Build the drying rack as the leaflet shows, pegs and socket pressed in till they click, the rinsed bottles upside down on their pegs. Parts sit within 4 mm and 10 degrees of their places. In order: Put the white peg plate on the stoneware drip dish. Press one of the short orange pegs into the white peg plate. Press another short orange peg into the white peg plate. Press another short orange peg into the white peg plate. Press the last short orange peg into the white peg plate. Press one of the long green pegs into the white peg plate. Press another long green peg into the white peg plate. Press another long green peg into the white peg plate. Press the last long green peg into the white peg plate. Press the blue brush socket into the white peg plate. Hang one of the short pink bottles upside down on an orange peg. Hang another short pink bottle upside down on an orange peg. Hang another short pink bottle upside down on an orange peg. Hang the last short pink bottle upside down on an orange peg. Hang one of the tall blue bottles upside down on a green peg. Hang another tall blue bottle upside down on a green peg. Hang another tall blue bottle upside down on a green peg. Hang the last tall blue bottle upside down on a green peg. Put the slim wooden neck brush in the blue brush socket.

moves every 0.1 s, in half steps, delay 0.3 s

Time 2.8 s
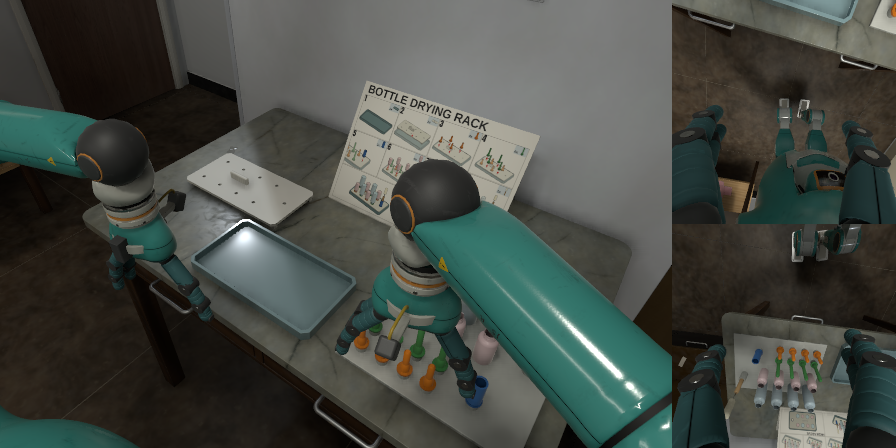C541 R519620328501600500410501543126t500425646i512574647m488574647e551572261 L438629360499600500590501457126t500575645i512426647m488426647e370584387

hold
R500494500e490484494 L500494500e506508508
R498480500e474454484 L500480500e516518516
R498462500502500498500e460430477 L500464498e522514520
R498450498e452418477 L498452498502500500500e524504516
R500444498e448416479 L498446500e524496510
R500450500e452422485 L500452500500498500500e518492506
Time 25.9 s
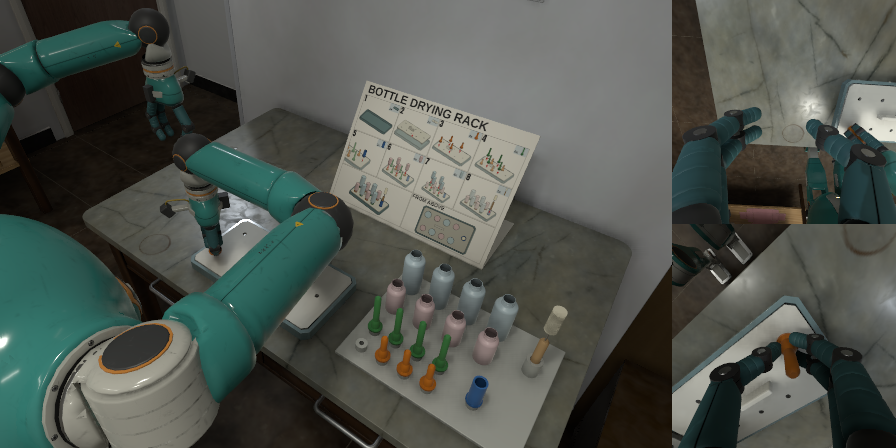C541 R436673431500600505467496594006t500490645i512513646m488514646e495614381 L412636479500600500580500441049t500533645i512467646m488467647e342596458

hold
Rt500512495i500492498m500492498
hold
Rt500509496i500494498m500494498 L500500502
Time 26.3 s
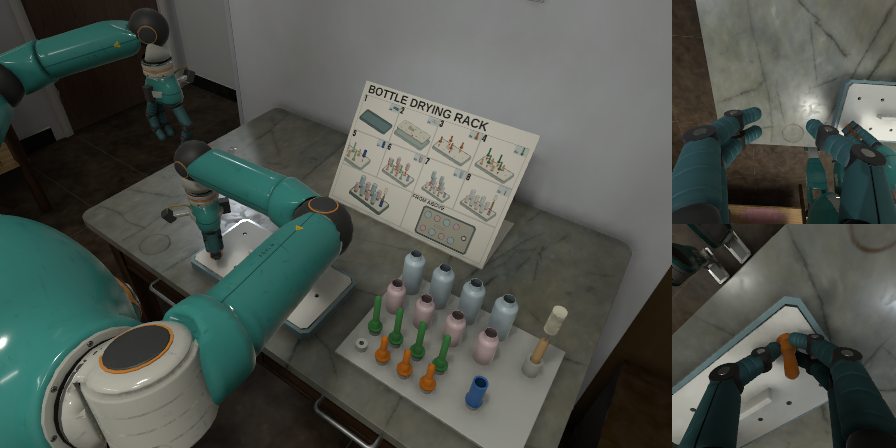C541 R436675431500600506467495594006t500489645i512513646m488513646e495616381 L412636478500600500580500441049t500533645i512467646m488467647e342596458

R500512500t500503499i500498499m500498499
R500508500t500499500i500501500m500501500
R502504500t500498500i500502500m500502500
R502496500t500497500i500504500m500503500
R500462500t500496500i500505500m500505500
R502426498t500485500i500514501m500514501
R516414488t500484500i500514501e518448494
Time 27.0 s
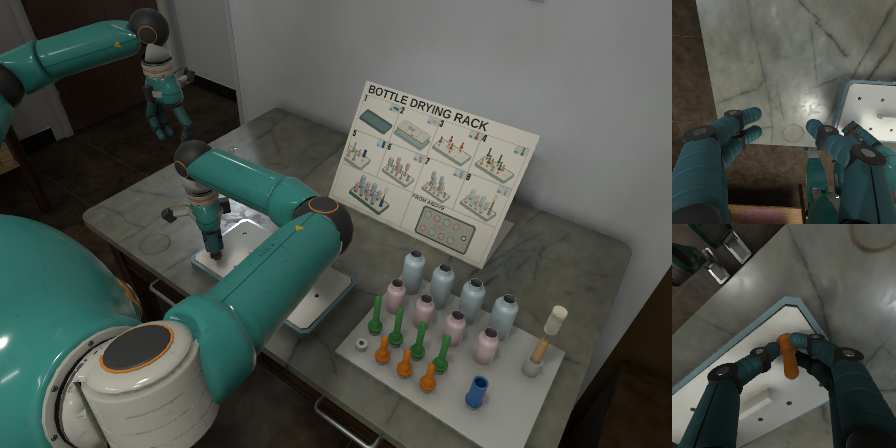C541 R436675431500600505467495594010t500487645i512514646m488515646e495616381 L412636479500600500580500441049t500533645i512467646m488467647e342596458

R534420476t500488500i500509501m500509501e536450482
R557446459498500502500e558470463
R575478445m500501500
R583492439498500500500
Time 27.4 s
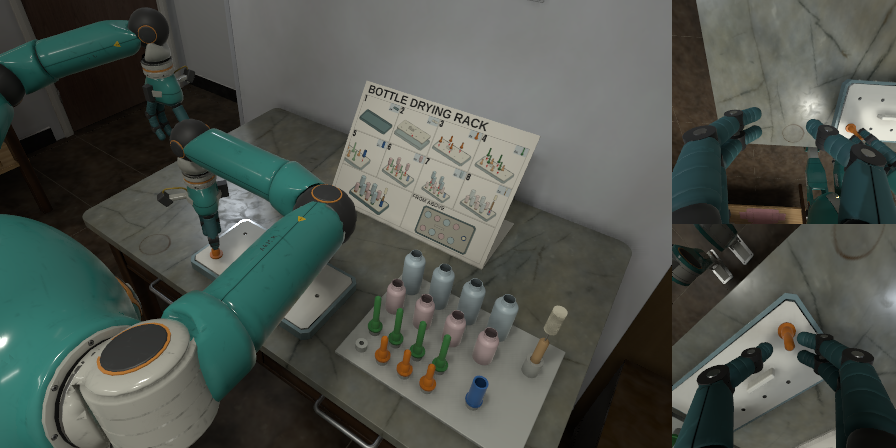C541 R439660429501600505467495594036t500473646i512527646m488527647e499606379 L412635479500600500580500441049t500533645i512467646m488467647e342596458

R583494439
R585492439
R585494439496500500500
R585494439e557488415
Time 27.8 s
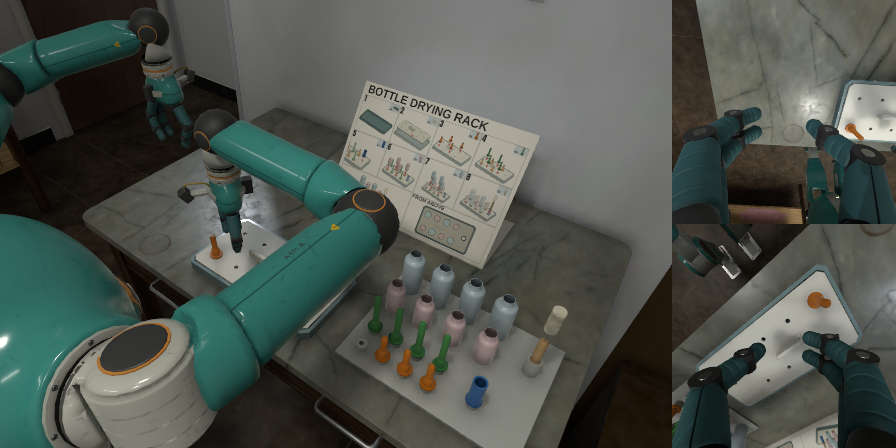C541 R455655417500600505467496594040t500471646i512528647m488528647e516605366 L412636479500600500580500441049t500533645i512467646m488467647e342596458

R585494439
R583494437
R585494437498500498500
R585494439
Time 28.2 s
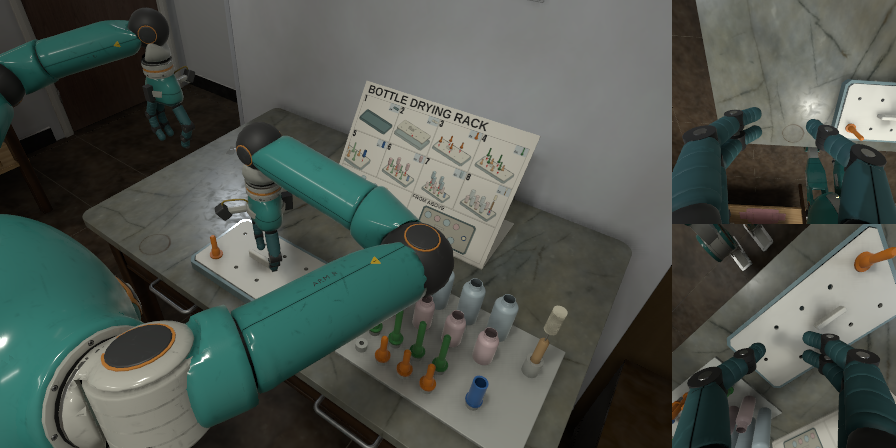C541 R472653405500600503467497594040t500471646i512528647m488528647e526604352 L412636479500600500580500441049t500533645i512467646m488467647e342596458

R583492439
R585492439496500500500
R585494439e507476404
R585494437e499472404
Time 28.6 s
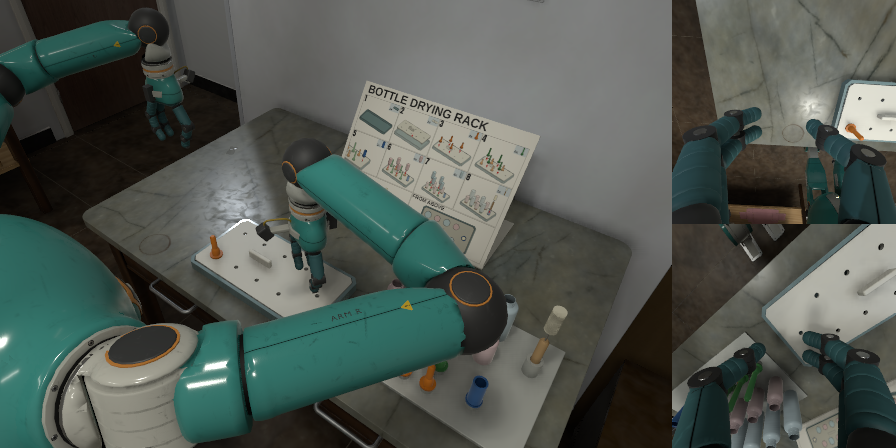C541 R493652390500600503467498594040t500471646i512528647m488528647e536600324 L412636479500600500580500441049t500533645i512467646m488467647e342596458

R581496439e493472410
R569510447498500498500
R554524461
R530520480
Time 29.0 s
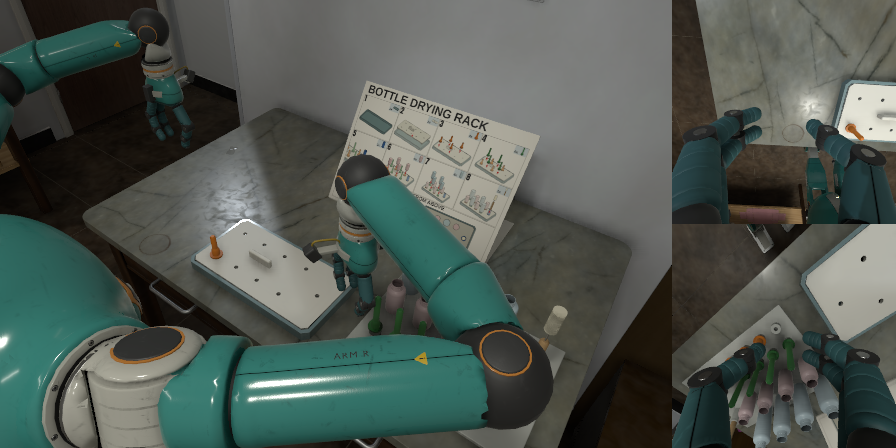C541 R512650376500600501467499594040t500471646i512528647m488528647e537595303 L412635479500600500580500441049t500533645i512467646m488467647e342596458

hold
hold
hold
R500524502t500505500i500495500m500495500
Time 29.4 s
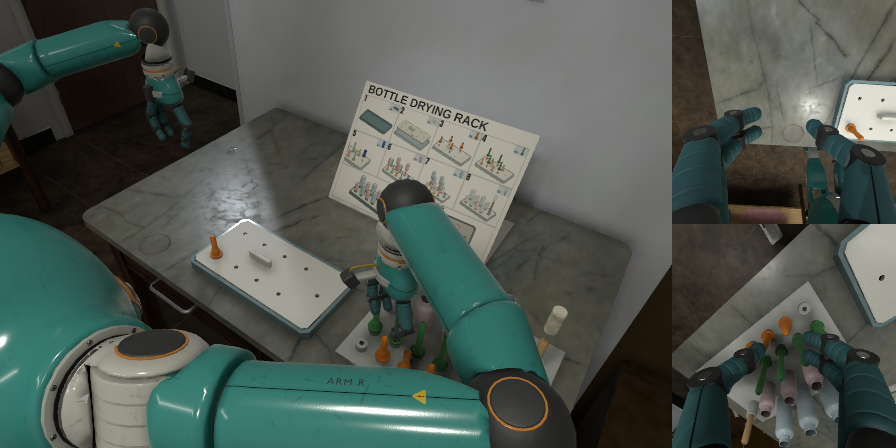C541 R521654369500600500467500594040t500471646i512528647m488528647e535594296 L412636479500600500580500441049t500533645i512467646m488467647e342596458

R498550502
R498560502t500505500i500495500m500495500
R500558502t500505500i500495500m500495500
R502558500t500505500i500495500m500495500
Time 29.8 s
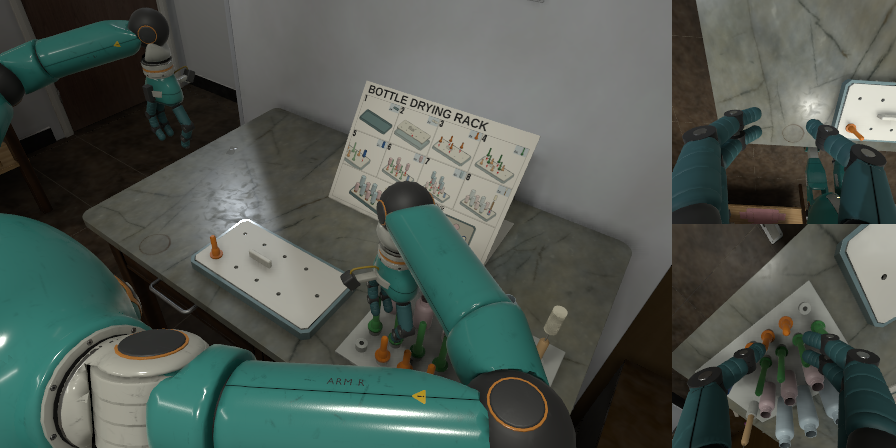C541 R521657370500600500467500594036t500473646i512526647m488526647e536596296 L412636479500600500580500441049t500533645i512467646m488467647e342596458

R500556498t500505500i500495500m500495500
R500544498t500505500i500495500m500495500
R500530500t500505500i500495500m500495500
R500516500t500505500i500495500m500495500
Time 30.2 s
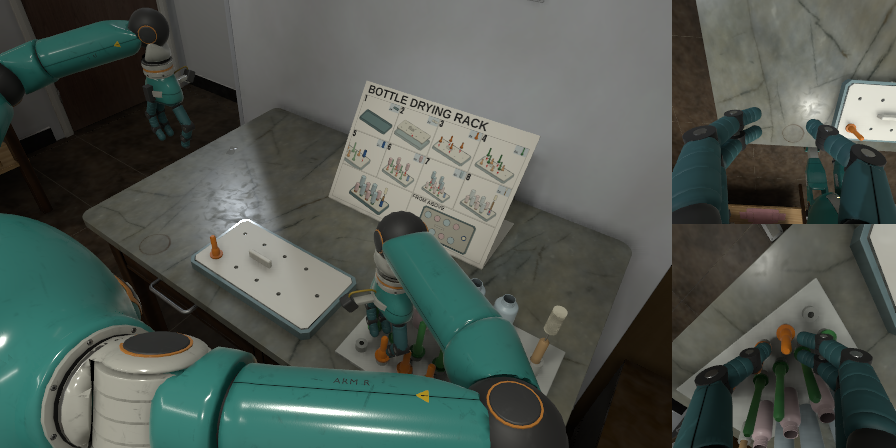C541 R521669370500600500467500594026t500478646i512521647m488521647e536600297 L412636479500600500580500441049t500533645i512467646m488467647e342596458

Rt500505500i500495500m500495500
Rt500505500i500495500m500500499
Rt500503500i500494500
Rt500500499i500497500
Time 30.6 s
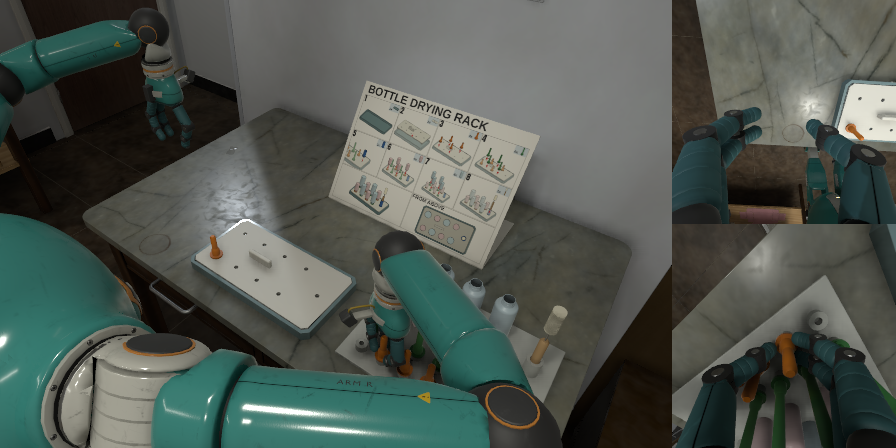C541 R521676370500600500467500594013t500485646i512515647m488515647e537603298 L412636479500600500580500441049t500533645i512467646m488467647e342596458

Rt500505498i500496498m500495499
R500494500t500510496i500493497m500492499
R500458500t500513495i500491496m500490498
R500418502t500508496i500494497m500494498
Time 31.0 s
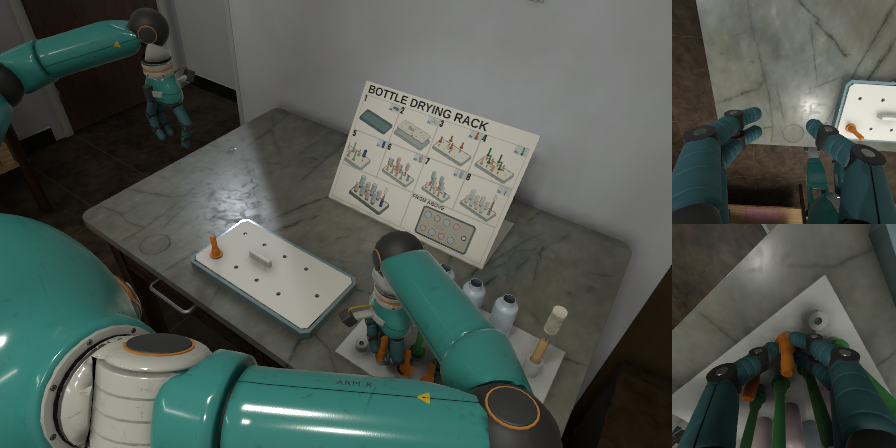C541 R521675370500600501467499594011t500486646i512513647m488515646e537602298 L412636479500600500580500441049t500533645i512467646m488467647e342596458

R498400502t500507497i500493497e496456494
R496400504m500494498
R486412518t500508497
R470432534t500510496i500492497m500493497
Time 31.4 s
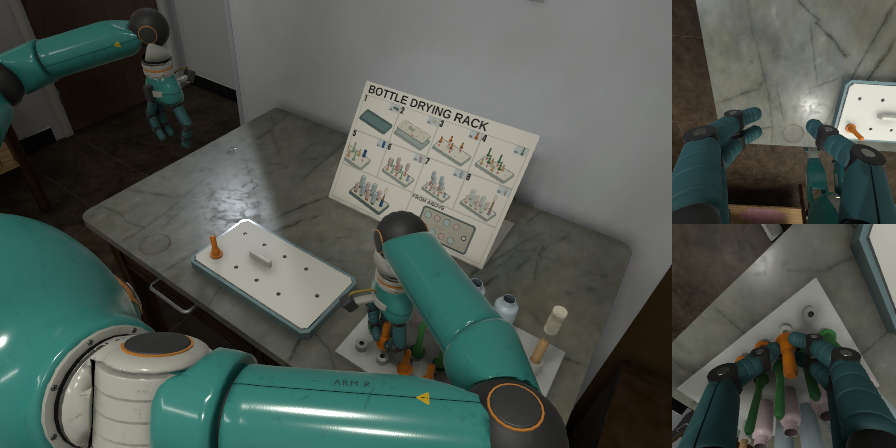C541 R521664370500600500467500594007t500488645i512513646m488513646e536599297 L412636479500600500580500441049t500533645i512467646m488467647e342596458

R455468555500500502500i500491497m500492497
R443502569
R437516575m500492497e503526596
R435518577e495522600
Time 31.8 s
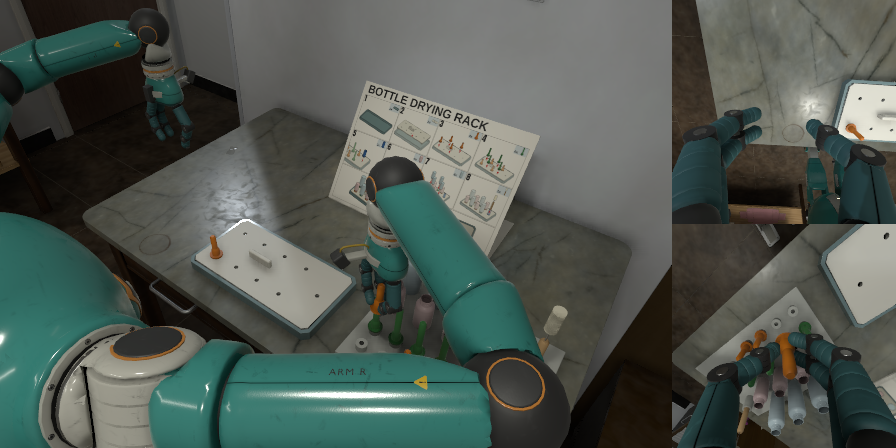C541 R515647377500600501467499594007t500488645i512512646m488513646e537595305 L412636479500600500580500441049t500533645i512467646m488467647e342596458

R435516575502500500500e489520594
R435516575
R437518575502500502500
R437518575
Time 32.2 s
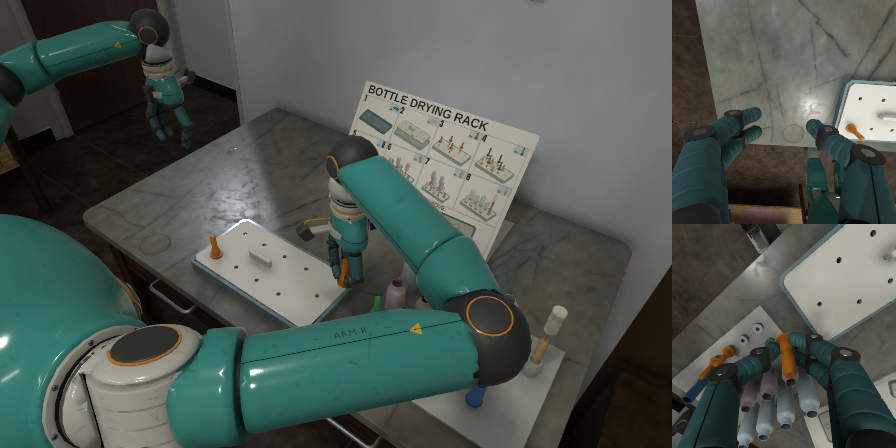C541 R500650393500600501467499594007t500488645i512512646m488512646e536600327 L412636479500600500580500441049t500533645i512467646m488467647e342596458

R435518575
R435518573
R437516575
R437516573504500500500
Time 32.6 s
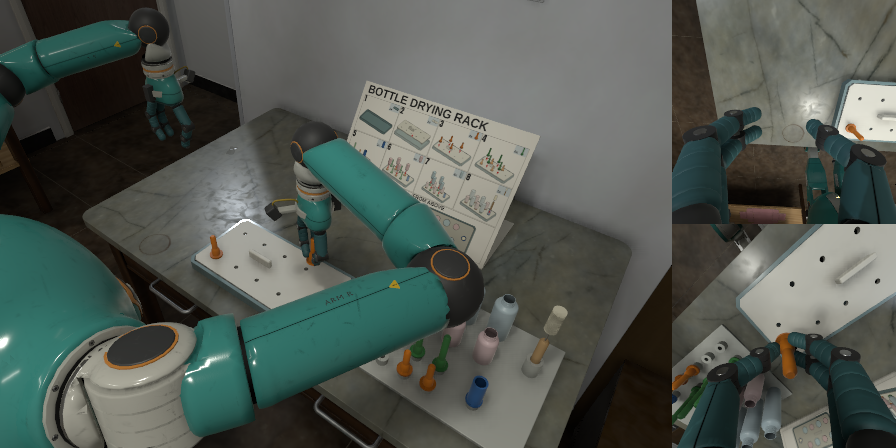C541 R488653408499600501467499594007t500488645i512512646m488512646e531603343 L412636479500600500580500441049t500533645i512467646m488467647e342596458

R437518573e445504569
R439520573
R443526567
R451538557502500502500
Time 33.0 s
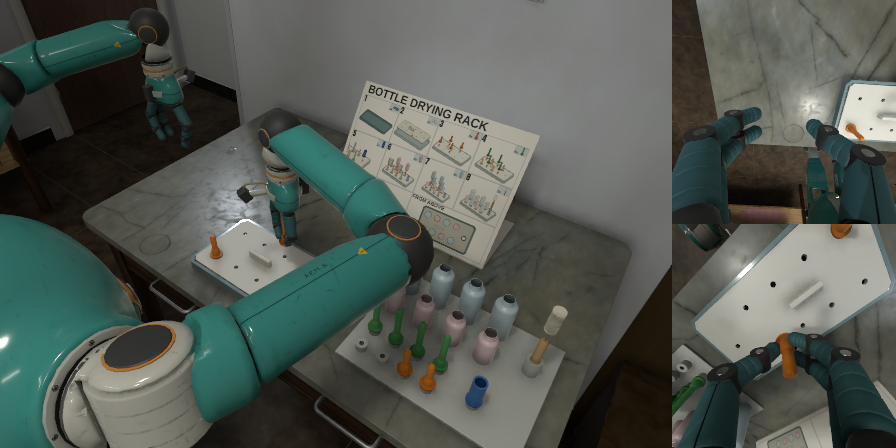C541 R472658426499600502467498594007t500488645i512512646m488512646e516607365 L412636479500600500580500441049t500533645i512467646m488467647e342596458

R468546536
R486548514
R496532504i500492497m500491496
hold
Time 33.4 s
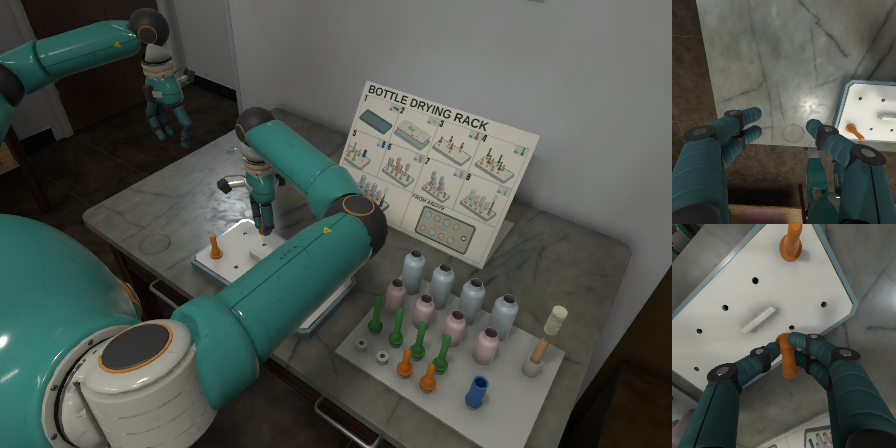C541 R461665439499600503467497594007t500488645i512512646m488512646e505611375 L412636479500600500580500441049t500533645i512467646m488467647e342596458

hold
hold
R502510500502500498500
R504518500502500496500
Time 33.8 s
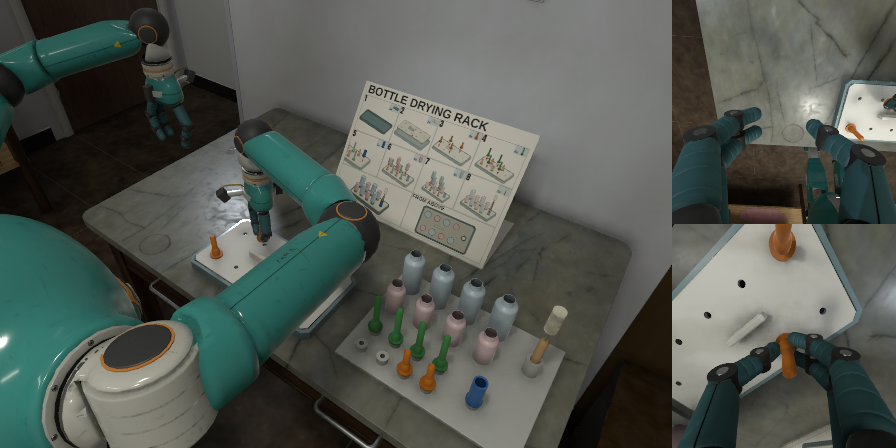C541 R461669439499600503467496594007t500488645i512512646m488512646e504613376 L412636479500600500580500441049t500533645i512467646m488467647e342596458

R502522500
R500522500
R500524500
R500528500
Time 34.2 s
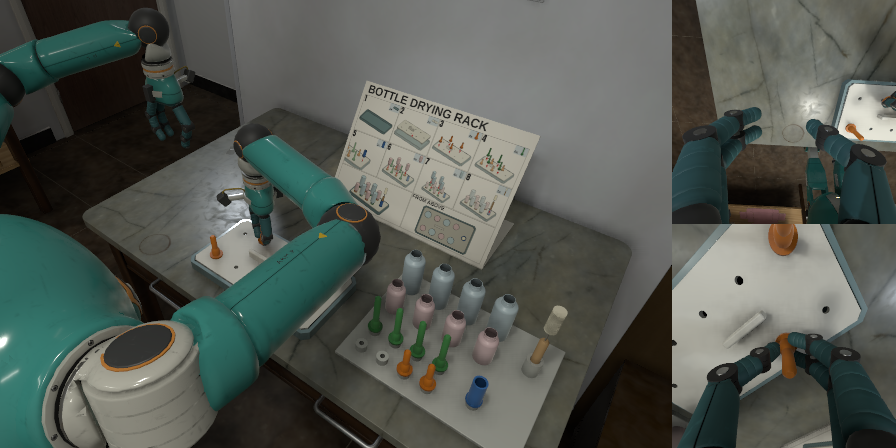C541 R461672439500600504467496594006t500488645i512512646m488512646e504615375 L412636479500600500580500441049t500533645i512467646m488467647e342596458

R502524498
hold
hold
R502510498t500507497i500495498m500494498
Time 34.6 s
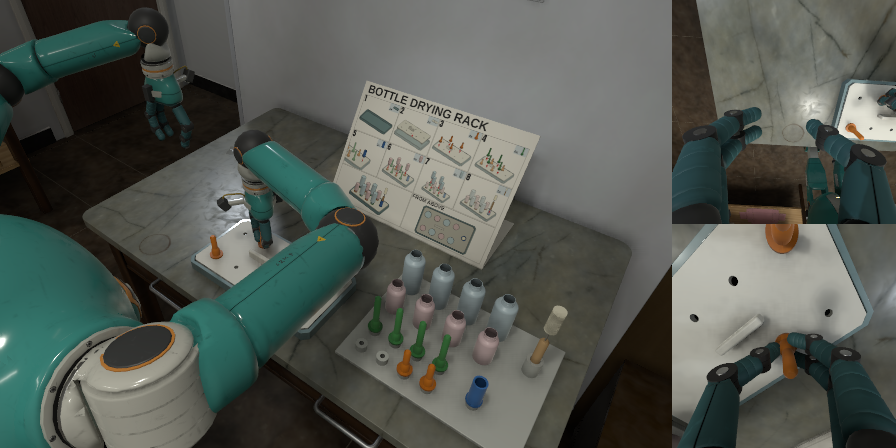C541 R461675439500600505467495594006t500489645i512512646m488511645e504616375 L412636478500600500580500441049t500533645i512467646m488467647e342596458

R502508500t500502499i500498499m500498499
R502504500t500499500i500501500m500501500
R502496500t500498500i500502500m500502500
R502462500t500497500i500503500m500503500e502472502
R502426498t500496500i500504500m500504500e506452502
R512412488500494500500t500487500i500512500m500513500
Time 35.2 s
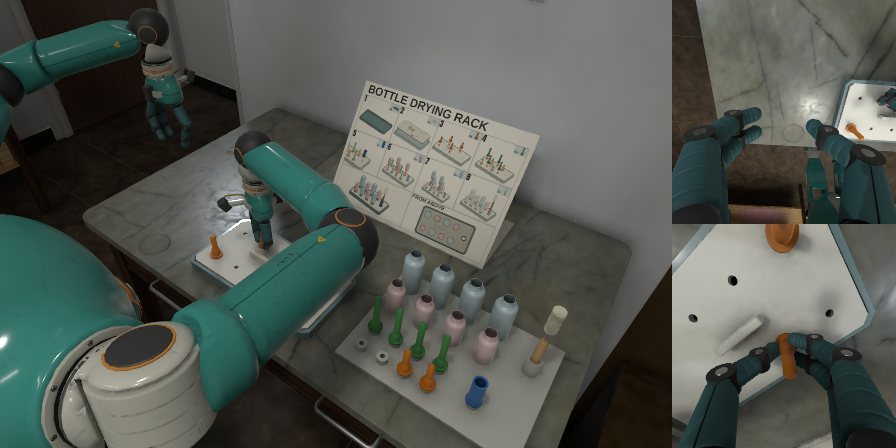C541 R461675439500600504467496594008t500487645i512513646m488513645e504616375 L412636479500600500580500441049t500533645i512467646m488467647e342596458

R524426474500486500500t500486500i500513501m500513501
R541450457500476500500
R557478443498468500500
R565492435498464500500
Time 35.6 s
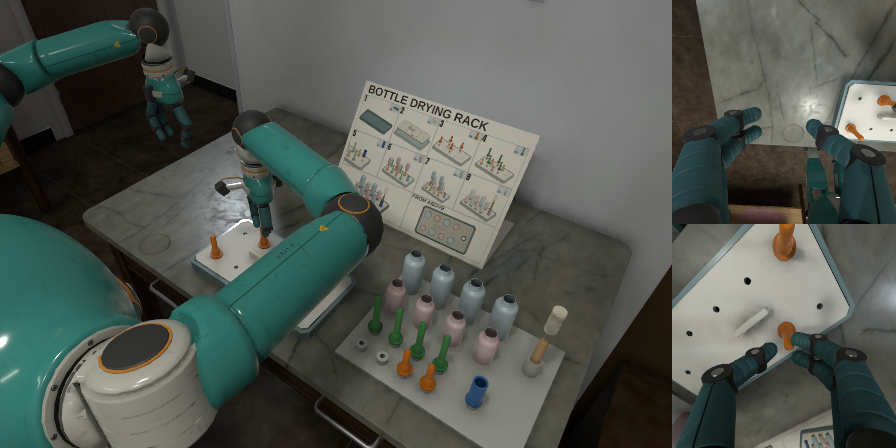C541 R462662438500600504465496594019t500482645i512518646m488518645e506609375 L412636479500600500580500441049t500533645i512467646m488467647e342596458

R563494433500464500500
R565494431500464498500e555490425
R565494431498464498500
R565496433498464500500
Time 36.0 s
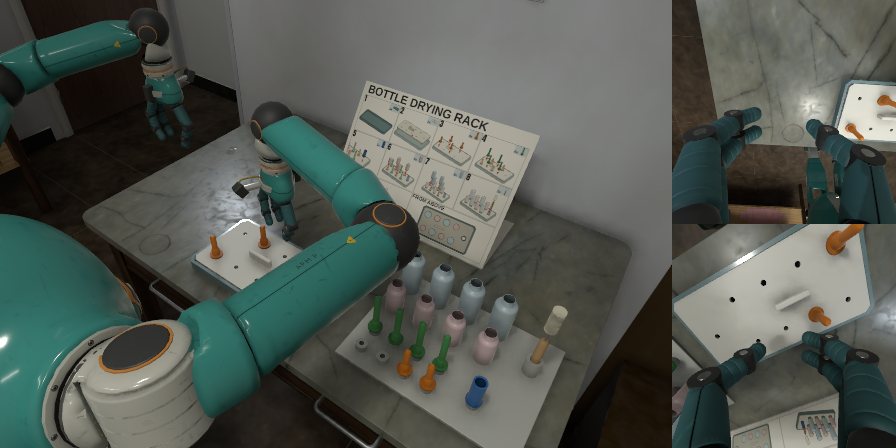C541 R474655427500600504445497583039t500471645i512528647m488527646e517606364 L412636479500600500580500441049t500533645i512467646m488467647e342596458

R565496433498464500500
R565494433498464498500
R565494433498462498500
R565494433500464500500
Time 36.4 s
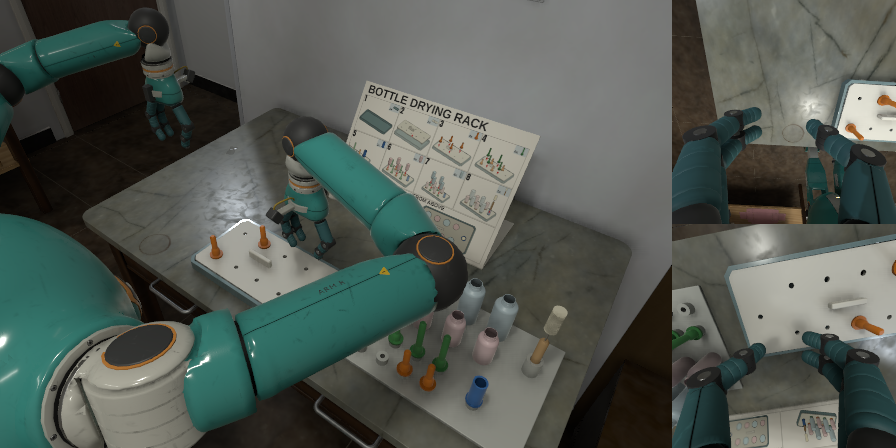C541 R488654411499600504424497565039t500471645i512528647m488527646e529604347 L412636479500600500580500441049t500533645i512467646m488467647e342596458

R565494431500464500500e517478412
R565494433498464498500
R565494433498464498500
R565494431498462498500
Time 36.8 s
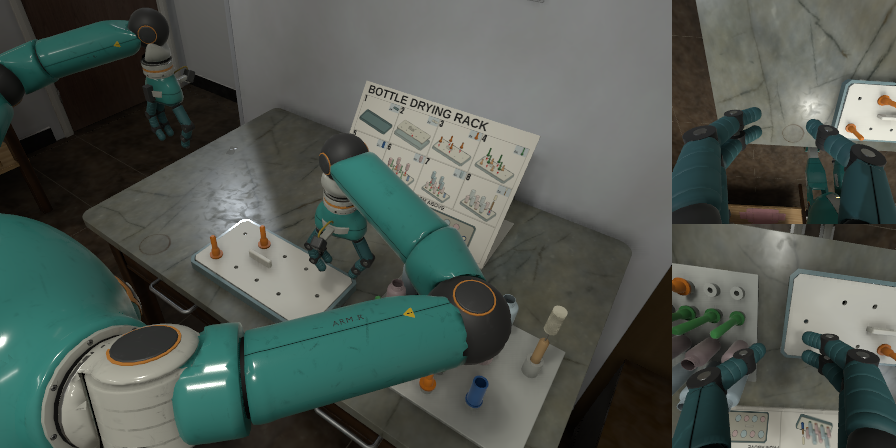C541 R505653395499600503408498538039t500471645i512528647m488527646e536601323 L412636479500600500580500441049t500533645i512467646m488467647e342596458

R565494431500462498500
R565494431498464498500
R565494433498464498500
R565494433500462498500
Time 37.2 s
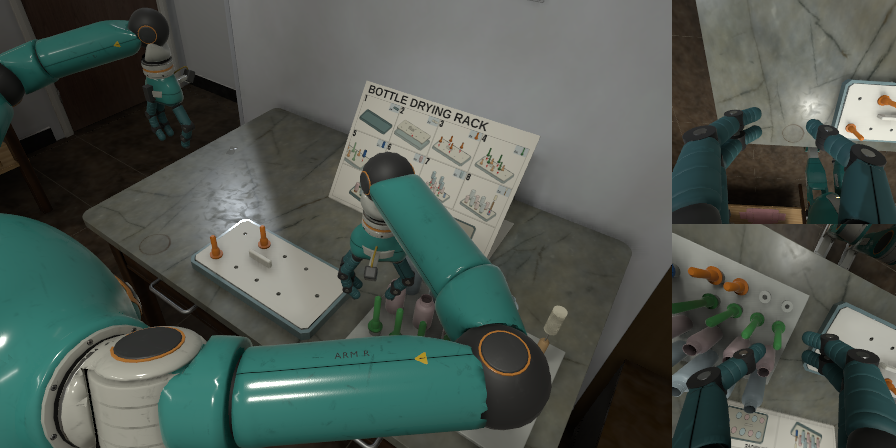C541 R517651382499600502401499514039t500471645i512528647m488527646e537598309 L412636479500600500580500441049t500533645i512467646m488467647e342596458

R563496433500464498500
R551510445498470498500
R539524459498478500500
R522520480498488500500
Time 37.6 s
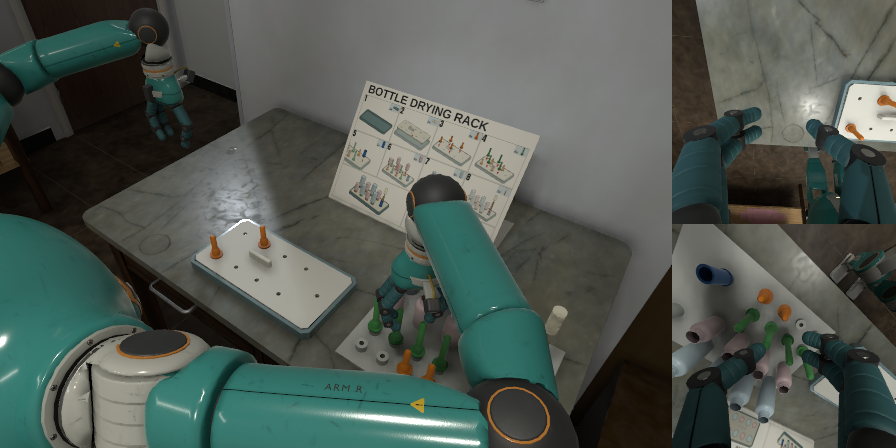C541 R532650367500600501401500486039t500471645i512528647m488527646e534592291 L412636479500600500580500441049t500533645i512467646m488467647e342596458

hold
R500500500
hold
R498504500t500503500i500496500m500497500
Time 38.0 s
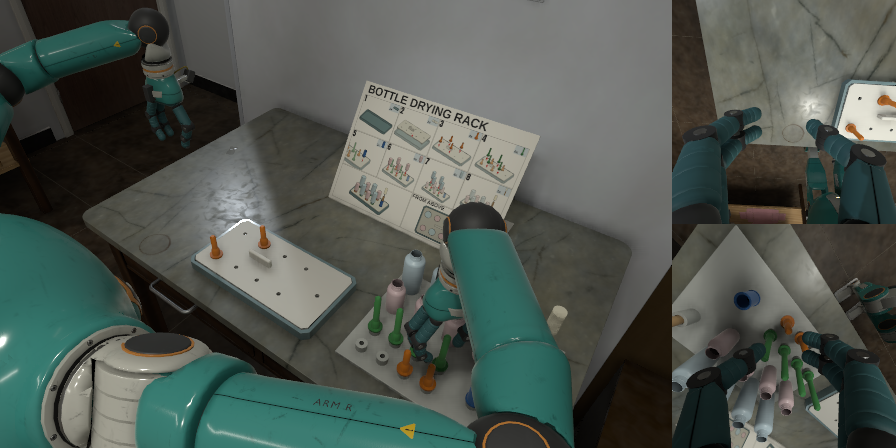C541 R540653358500600500405500470039t500471645i512528647m488527646e532589284 L412636479500600500580500441049t500533645i512467646m488467647e342596458

R494524498t500504500i500495500m500496500
R492546496i500495500
R494558496t500504500i500495500m500496500
R498560498t500504500i500495500m500496500
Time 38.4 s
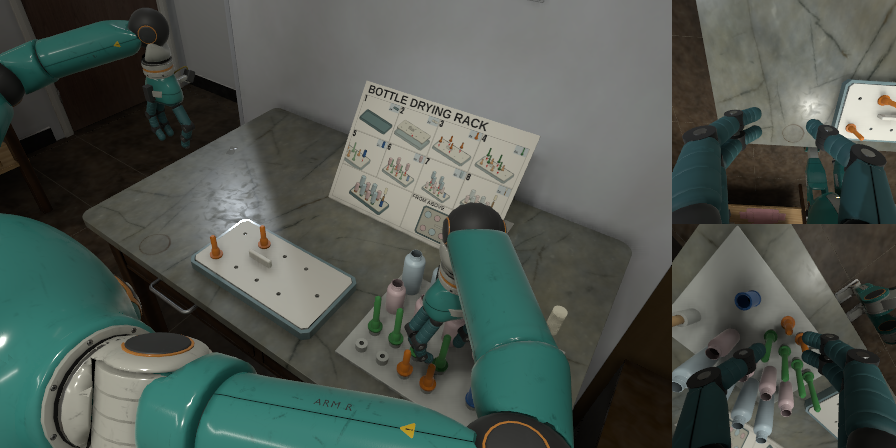C541 R540654358500600500405500470039t500471645i512527647m488527646e532589284 L412636479500600500580500441049t500533645i512467646m488467647e342596458

R500560500i500495500m500496500
R500558500t500504500i500495500m500496500e504510506
R500544500t500504500i500495500m500496500e504508508
R500528500i500495500m500496500
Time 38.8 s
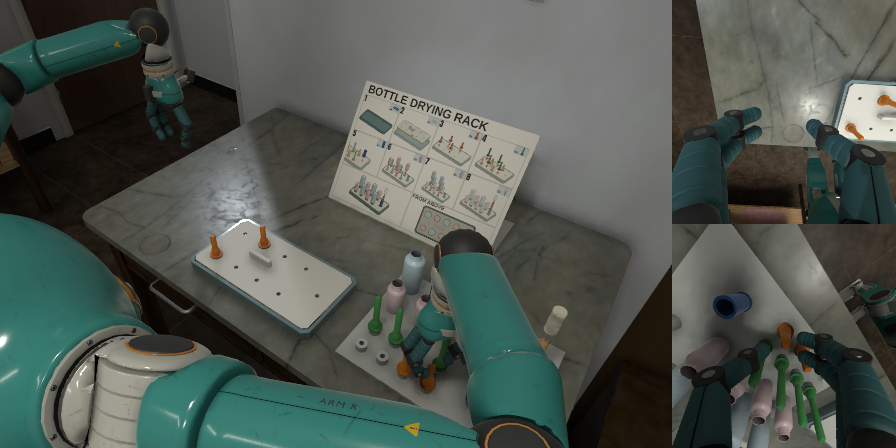C541 R539667357500600500405500470027t500477645i512520647m488522646e533593285 L412636479500600500580500441049t500533645i512467646m488467647e342596458

R500516498t500504501i500495500m500496501
Rt500504501i500495500m500496501
Rt500504500i500495500m500496500
Rt500505500i500499500m500494500
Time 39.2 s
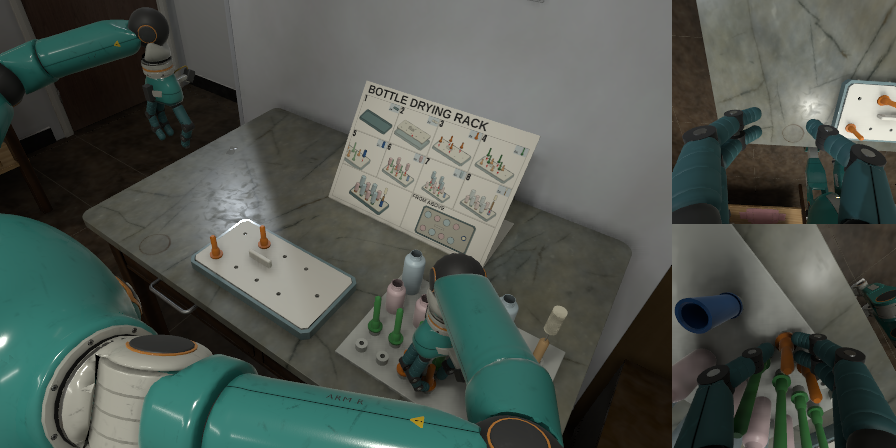C541 R539675357500600500405500470018t500481645i512516647m488518646e533595286 L412635479500600500580500441049t500533645i512467646m488467647e342596458

Rt500505500m500499500
Rt500504498i500496498m500496498
Rt500507496i500493497m500493496
Rt500507496i500492497m500491496
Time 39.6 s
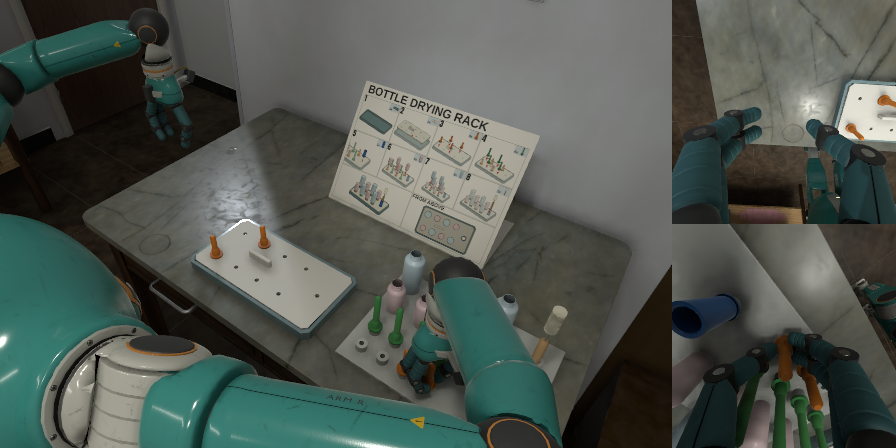C541 R539676357500600500405500470011t500485646i512512647m488515648e533595286 L412636479500600500580500441049t500533645i512467646m488467647e342596458

R500474502i500492497
R502430504t500507497i500491497m500490497
R500398502t500508496i500490496m500490496
R498390500t500507497i500492497m500491497
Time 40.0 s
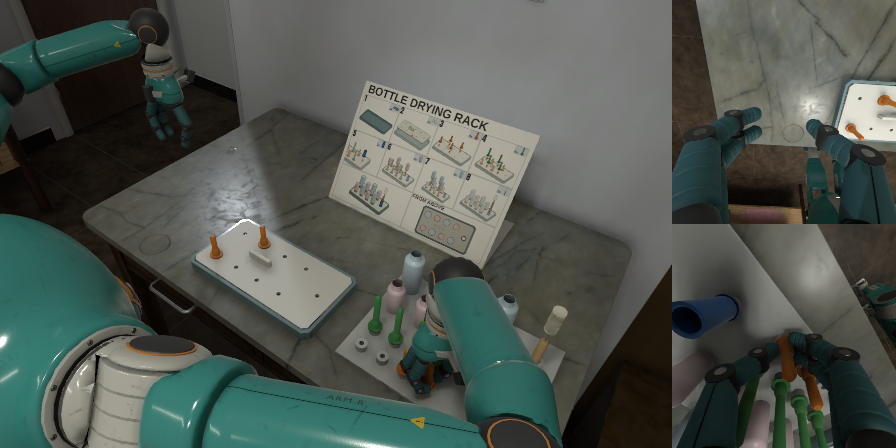C541 R539676357500600500405499470010t500487645i512512647m488516647e533595286 L412636479500600500580500441049t500533645i512467646m488467647e342596458

R484406512i500493497
R462430530500502502500t500508497i500492496m500490496
R439466547t500509497i500491496
R423500557500502502500m500489496
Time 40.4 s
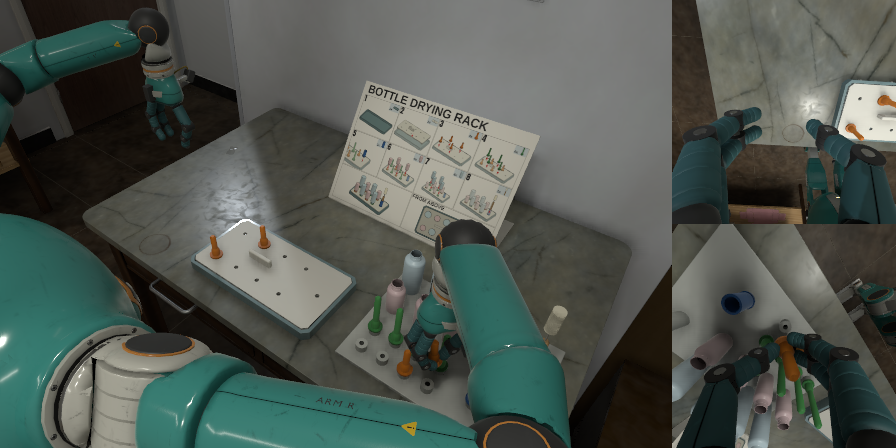C541 R539657357500600500405500470009t500487644i512511647m488515647e531589284 L412636479500600500580500441049t500533645i512467646m488467647e342596458

R415518563t500506498i500493497m500492497e521528574
R415522565500502502500
R413522565500502502500
R413524563498502502500
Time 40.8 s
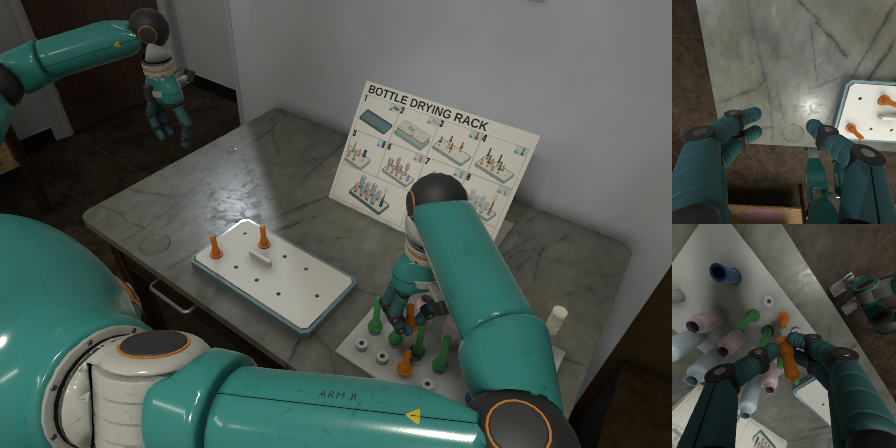C541 R527648366500600500404500471009t500487644i512511647m488515647e534592292 L412636479500600500580500441049t500533645i512467646m488467647e342596458

R413524563500502502500
R415524565500504502500
R415522563e485526600
R413522563500502504500e477522598
